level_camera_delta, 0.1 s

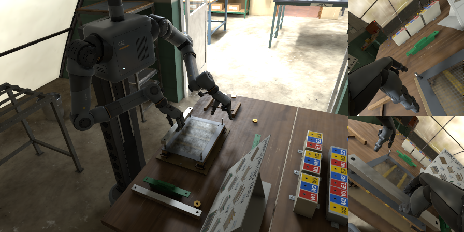R -39 783 1046, 2 100 0, 90 -1 -43, 22, tips 17 27 123, 25 65 125, 6 65 125, -14 65 121. L 215 799 1148, 0 100 0, -93 0 38, 63, tips 17 9 123, 28 -97 126, 6 -44 75, -13 -41 66. Base. Camera 893, -4 57 82, 100 6 0

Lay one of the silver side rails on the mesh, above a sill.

R499502501500500500485t502529489i499482494m500489496r500496499 L500500500500500500499t500499500i500496498m500500499r500500499 B500500500
